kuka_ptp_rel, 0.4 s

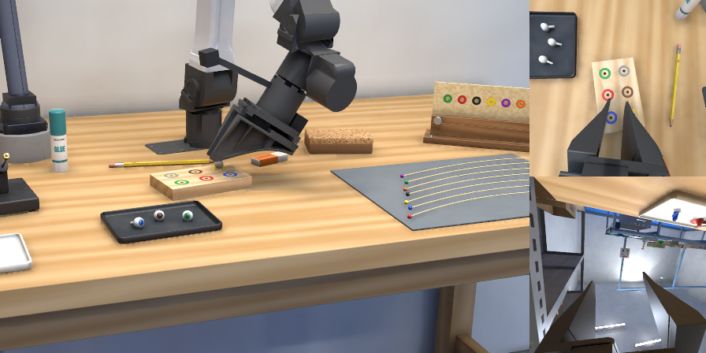R joints 0 -49 169 -20 86 -19, 356 -301 122, 98 8 -18, -13 94 -31, 75. L joints -10 6 127 60 60 59, 278 219 53, -10 -53 -84, -96 28 -6, 24. Camera 1416 -319 421, -84 46 -31, 47 88 2

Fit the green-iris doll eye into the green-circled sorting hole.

L: PTP_REL {A1 8.97, A2 5.54, A3 -10.18, A4 1.68, A5 4.82, A6 -4.98}
